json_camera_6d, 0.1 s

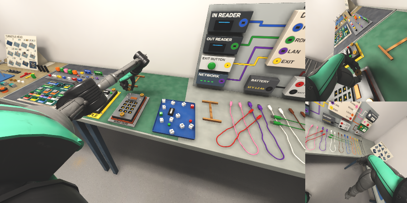R 482 149 22, 2 77 64, 79 -40 46, 96, tips 15 -12 123, 21 106 124, 4 106 125, -13 107 122, -28 104 102. L -144 -81 775, 4 76 64, 97 14 -22, 15, tips 15 -31 124, 24 -61 125, 7 -61 125, -10 -42 56, -22 -41 51. Base. Camera 505, -3 -77 -64
{"right": {"position": [0.482, 0.149, 0.022], "rotation": [-0.611, -0.496, 0.617, 0.792, -0.401, 0.461], "gripper": 0.096, "thumb": [0.015, -0.012, 0.123], "index": [0.021, 0.106, 0.124], "middle": [0.004, 0.106, 0.125], "ring": [-0.013, 0.107, 0.122], "little": [-0.028, 0.104, 0.102]}, "left": {"position": [-0.144, -0.081, 0.775], "rotation": [0.258, -0.630, 0.733, 0.965, 0.139, -0.221], "gripper": 0.015, "thumb": [0.015, -0.031, 0.124], "index": [0.024, -0.061, 0.125], "middle": [0.007, -0.061, 0.125], "ring": [-0.010, -0.042, 0.056], "little": [-0.022, -0.041, 0.051]}, "base": [0.000, 0.000, 0.000]}

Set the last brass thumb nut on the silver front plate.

{"right": {"position": [0.482, 0.149, 0.022], "rotation": [-0.611, -0.496, 0.617, 0.792, -0.401, 0.461], "gripper": 0.096, "thumb": [0.015, -0.012, 0.123], "index": [0.021, 0.106, 0.124], "middle": [0.004, 0.106, 0.125], "ring": [-0.013, 0.107, 0.122], "little": [-0.028, 0.104, 0.102]}, "left": {"position": [-0.144, -0.074, 0.782], "rotation": [0.255, -0.635, 0.729, 0.966, 0.137, -0.219], "gripper": 0.001, "thumb": [0.017, -0.044, 0.120], "index": [0.023, -0.054, 0.123], "middle": [0.006, -0.053, 0.122], "ring": [-0.011, -0.042, 0.056], "little": [-0.021, -0.041, 0.051]}, "base": [0.000, 0.000, 0.000]}
